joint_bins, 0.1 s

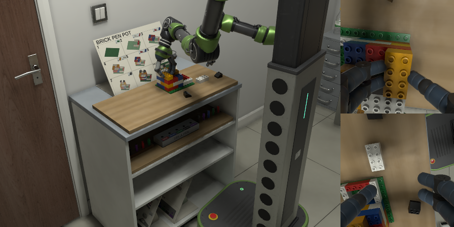R joints -28 -15 121 -27 -76 -137, 395 -106 156, 0 0 -100, -97 26 0, 52, tips 0 -35 145, 12 34 146, -12 34 146. L joints -27 16 79 -35 -105 -79, 515 50 108, -3 -7 -100, 17 98 -8, 25, tips 0 21 144, 12 -21 146, -12 -21 146. Torso joints 772. Base. Camera -683 1331 930, 58 -63 -51, -75 -66 -3

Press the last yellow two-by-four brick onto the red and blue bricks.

128 128 128 128 128 128 106 128 128 128 128 128 128 128 128 128 130 128 126 131 130 127 20 128 128 128 128 128 128 128 128 128 128 128 128 128
